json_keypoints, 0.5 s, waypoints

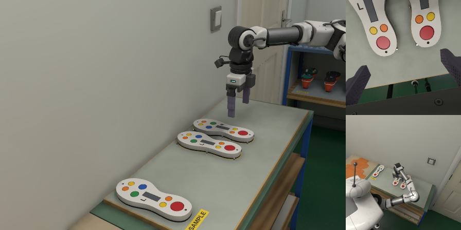R 619 163 172, 1 0 -100, 42 -91 0, 109. Base. Camera -97 833 623, 78 -45 -44, -53 -85 -5
{"arm": {"points": [618.1, 163.1, 292.2, 591.5, 221.7, 172.1, 645.9, 104.9, 172.2]}, "base": [0.0, 0.0, 0.000]}

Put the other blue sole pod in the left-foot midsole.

{"arm": {"points": [609.5, 155.6, 299.3, 581.7, 214.5, 179.4, 636.7, 96.7, 179.3]}, "base": [-0.1, -0.2, 0.000]}
